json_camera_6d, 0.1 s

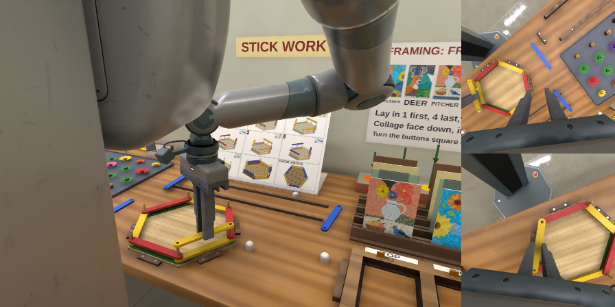R -56 169 672, 1 95 32, -54 -26 80, 17. L -229 -26 849, 1 95 32, -54 -27 80, 36. Base. Camera 440, -1 -95 -32
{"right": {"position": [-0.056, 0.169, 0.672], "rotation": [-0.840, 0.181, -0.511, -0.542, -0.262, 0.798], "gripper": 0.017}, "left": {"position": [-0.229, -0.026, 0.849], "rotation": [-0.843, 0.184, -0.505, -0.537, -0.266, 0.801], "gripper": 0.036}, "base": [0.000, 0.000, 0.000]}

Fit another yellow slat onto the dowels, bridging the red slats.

{"right": {"position": [-0.056, 0.174, 0.675], "rotation": [-0.840, 0.181, -0.511, -0.542, -0.262, 0.798], "gripper": 0.000}, "left": {"position": [-0.229, -0.026, 0.849], "rotation": [-0.844, 0.183, -0.503, -0.536, -0.267, 0.801], "gripper": 0.036}, "base": [0.000, 0.000, 0.000]}
